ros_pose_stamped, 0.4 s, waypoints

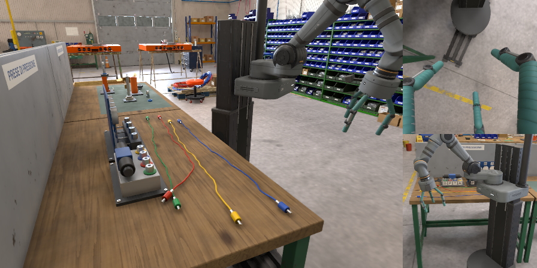R 474 -108 115, -23 11 -97, -60 77 23, 128. Base. Camera 553 -1135 432, -57 74 -36, 80 61 -1
pose: {position: {x: 0.4742, y: -0.1078, z: 0.1154}, orientation: {x: 0.331, y: -0.935, z: -0.089, w: 0.092}}
gripper: {position: 0.1280}
base: {forward: 0.0000, left: 0.0000, turn_left: 0.000}

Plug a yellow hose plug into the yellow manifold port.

pose: {position: {x: 0.4986, y: -0.1869, z: 0.1011}, orientation: {x: -0.033, y: -0.977, z: -0.211, w: -0.013}}
